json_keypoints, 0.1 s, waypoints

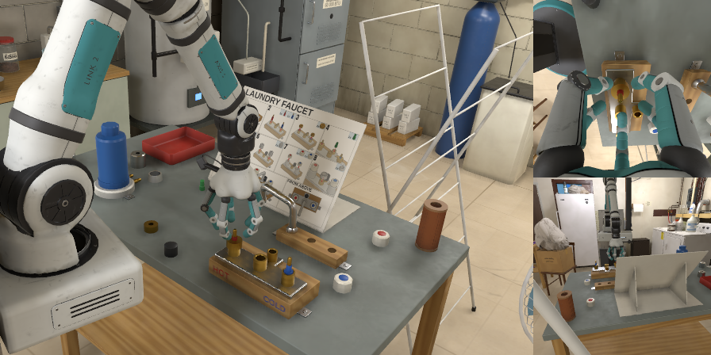R 476 92 974, 3 1 -100, 75 -66 2, 55, tips 0 -35 146, 34 -11 147, 21 29 146, -21 29 146, -34 -11 147. Base. Camera -124 -728 1609, 57 69 -45, 79 -61 6
{"arm": {"points": [472.5, 91.6, 1093.8, 447.9, 117.0, 973.2, 504.1, 67.6, 974.5], "thumb": [0.0, -35.4, 146.2], "index": [33.6, -10.8, 146.7], "middle": [20.8, 28.6, 146.2], "ring": [-20.8, 28.8, 146.1], "little": [-33.9, -11.0, 146.9]}, "base": [0.0, 0.0, 0.000]}

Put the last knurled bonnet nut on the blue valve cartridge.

{"arm": {"points": [460.8, 122.8, 1117.7, 443.8, 147.9, 995.6, 507.8, 108.5, 1001.9], "thumb": [0.0, -35.5, 146.2], "index": [34.5, -11.1, 146.2], "middle": [20.7, 28.7, 146.2], "ring": [-21.1, 29.1, 146.2], "little": [-33.6, -11.2, 146.0]}}
